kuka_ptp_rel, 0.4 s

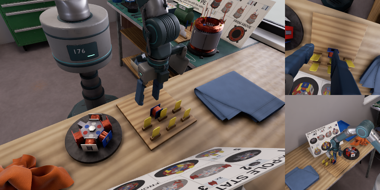R joints -20 49 91 0 40 10, 597 212 909, 0 0 -100, -17 99 1, 53. Torso joints 257. Camera 994 8 1358, -65 26 -71, 34 94 3

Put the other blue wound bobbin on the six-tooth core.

PTP_REL {A1 -2.59, A2 1.29, A3 -0.34, A4 -1.21, A5 -0.81, A6 -0.71}
